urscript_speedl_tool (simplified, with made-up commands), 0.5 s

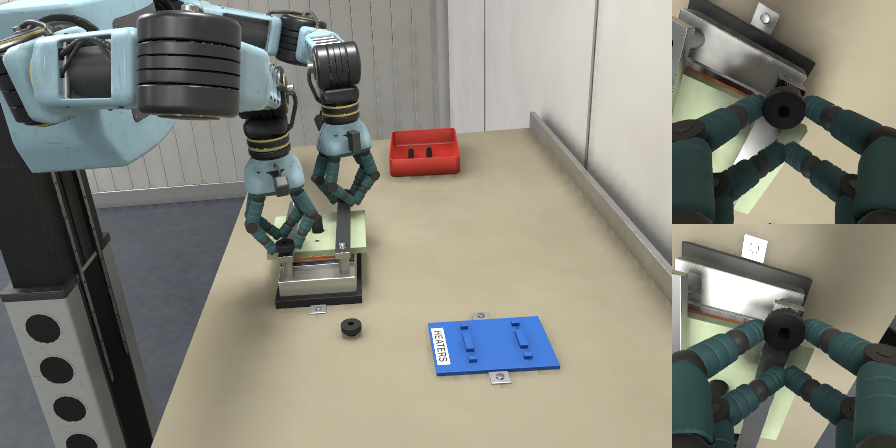R -121 434 895, 0 100 0, -97 0 -25, 21, tips 19 -18 130, 19 19 131, -19 5 126, -19 -5 126. L -20 435 1034, 0 100 -1, 90 0 44, 22, tips 19 19 130, 19 -19 131, -19 -4 126, -19 6 126. Base. Camera 530, -4 42 91, 100 9 0

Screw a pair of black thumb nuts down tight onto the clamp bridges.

right: speedl(in_tool([0.022, -0.033, 0.001, -0.01, 0.00, 2.22]), a=5)
right: rq_move(240)
right: set_thumb([0.000, 0.000, 0.000])
right: set_index([0.000, 0.000, 0.000])
right: set_middle([0.000, 0.000, 0.000])
right: set_ring([0.000, 0.000, 0.000])
left: speedl(in_tool([0.020, -0.033, 0.001, 0.01, 0.01, 2.22]), a=5)
left: rq_move(239)
left: set_thumb([0.000, 0.000, 0.000])
left: set_index([0.000, 0.000, 0.000])
left: set_middle([0.000, 0.000, 0.000])
left: set_ring([0.000, 0.000, 0.000])
set_base([0.000, 0.000, 0.000])
